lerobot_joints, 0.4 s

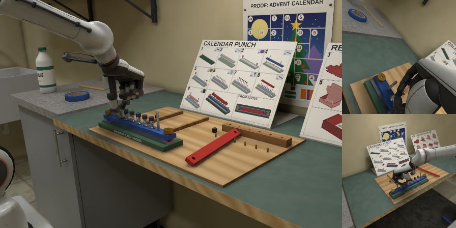R joints -12 -12 124 13 34 -40, 536 167 934, 6 3 -100, 88 48 7, 2, tips 25 49 154, 26 81 157, 9 64 89, -15 60 80, -31 59 72. Torso joints 363. Base. Camera -57 -750 1229, 63 72 -28, 74 -67 -5
{"j1.pos": -12.2, "j2.pos": -11.5, "j3.pos": 124.1, "j4.pos": 12.9, "j5.pos": 34.2, "j6.pos": -40.3, "grip.pos": 2, "thumb_x.pos": 24.9, "thumb_y.pos": 49.1, "thumb_z.pos": 153.9, "index_x.pos": 26.2, "index_y.pos": 80.8, "index_z.pos": 156.6, "middle_x.pos": 9.3, "middle_y.pos": 64.0, "middle_z.pos": 88.6, "ring_x.pos": -14.6, "ring_y.pos": 60.1, "ring_z.pos": 80.0, "little_x.pos": -31.1, "little_y.pos": 59.2, "little_z.pos": 72.2, "t1.pos": 362.6, "forward.pos": 0.0, "left.pos": 0.0, "turn_left.pos": 0.0}

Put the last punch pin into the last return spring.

{"j1.pos": -12.3, "j2.pos": -11.3, "j3.pos": 124.6, "j4.pos": 13.5, "j5.pos": 33.3, "j6.pos": -40.5, "grip.pos": 0, "thumb_x.pos": 25.7, "thumb_y.pos": 54.8, "thumb_z.pos": 151.4, "index_x.pos": 27.1, "index_y.pos": 75.0, "index_z.pos": 154.0, "middle_x.pos": 9.3, "middle_y.pos": 64.0, "middle_z.pos": 88.6, "ring_x.pos": -14.9, "ring_y.pos": 60.6, "ring_z.pos": 79.9, "little_x.pos": -30.5, "little_y.pos": 59.2, "little_z.pos": 72.0, "t1.pos": 362.7, "forward.pos": -0.1, "left.pos": 0.0, "turn_left.pos": 0.0}
